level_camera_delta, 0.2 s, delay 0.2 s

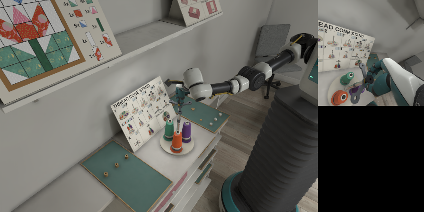R 114 631 869, 0 100 1, -15 -1 99, 20, tips 14 29 124, 24 63 126, 6 65 125, -10 43 56, -22 42 50. Base. Camera 941, 1 61 80, 100 -1 0

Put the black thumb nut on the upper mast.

R501499500500482500512t500494500i500507500m500506500r500499502l500499501 B500500500
